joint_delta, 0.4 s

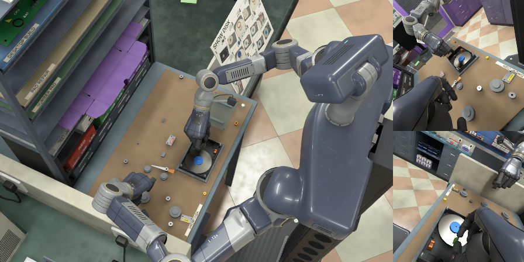R joints 44 51 -91 88 92 -67 -49, 381 -31 940, -22 10 -97, 3 99 9, 2, tips 18 34 106, 19 57 108, 7 45 64, -10 41 58, -22 41 52. L joints 56 78 -99 72 119 -76 -91, 469 247 984, 0 0 -100, 18 98 0, 21, tips 17 -21 107, 17 -72 108, 6 -44 74, -10 -41 66, -22 -39 59. Torso joints 693. Base. Camera 129 654 2359, 18 -45 -88, -91 -42 3

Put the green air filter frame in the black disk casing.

R539451444528480516515498t500503498i501496498m500500500r500500500l500500500 L499500500499500500500501t500499500i500500500m500500500r500500500l500500500 B500500500
